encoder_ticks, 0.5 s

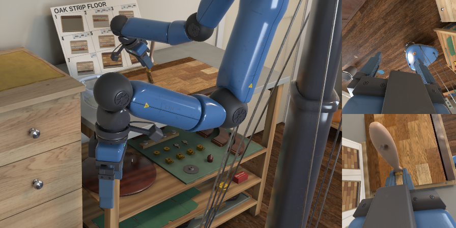R joints 24 20 66 -36 -98 108, 414 -508 919, -42 -44 -79, -72 69 0, 22. L joints 39 7 108 0 -115 -39, 381 457 1008, 0 0 -100, 0 -100 0, 94. Torso joints 821. Base. Camera 232 1308 1626, 4 -89 -45, -99 -7 7
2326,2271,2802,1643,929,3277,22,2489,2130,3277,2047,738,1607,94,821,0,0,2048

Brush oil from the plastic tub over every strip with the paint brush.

2247,2315,2798,1693,869,3336,0,2490,2129,3280,2048,737,1606,94,821,0,0,2048
